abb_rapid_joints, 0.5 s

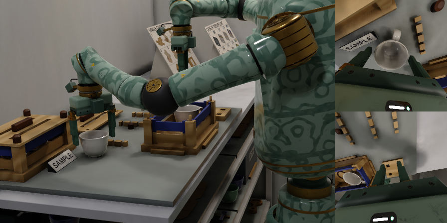R joints 117 76 -101 124 -120 113 21, 395 -341 179, -1 1 -100, -17 -99 -1, 32. L joints 74 7 -53 63 99 -132 -137, 598 88 72, 0 0 -100, -72 -69 0, 102. Torso joints 285. Base. Camera 165 1401 500, 16 -95 -26, -99 -15 -5
T_ROB_R: MoveAbsJ [116.9,75.5,-100.6,123.8,-119.7,113.3,20.5], vmax, fine, tool0;
T_ROB_R: g_MoveTo 32.1;
T_ROB_L: MoveAbsJ [74.2,7.4,-52.7,62.6,98.9,-131.6,-136.6], vmax, fine, tool0;
T_ROB_L: g_MoveTo 102.5;
Set_torso [285.3];
Set_base [0.0,0.0,0.0];

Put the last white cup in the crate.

T_ROB_L: MoveAbsJ [74.1,7.5,-52.8,62.7,99.0,-131.6,-136.5], vmax, fine, tool0;
T_ROB_L: g_MoveTo 73.5;
Set_base [0.0,-0.1,0.0];
